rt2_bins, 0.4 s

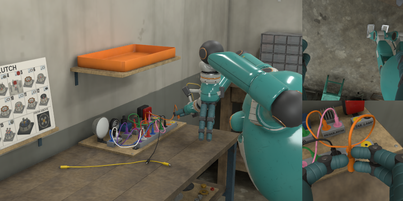R 492 -439 110, 73 -49 -47, -56 -83 -1, 4, tips 0 -14 130, 12 6 131, -12 8 132. L 233 371 325, 0 0 -100, 0 -100 0, 126, tips 0 75 145, 12 -74 147, -12 -74 147. Base. Camera 77 1616 752, 25 -93 -26, -97 -26 0

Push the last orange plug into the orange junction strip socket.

0 143 110 127 109 98 210 255 128 130 126 128 126 127 128 127 126 128 128 128 128 128 128 0 128 128 128 128 128 128 128 128 128 128 128 128
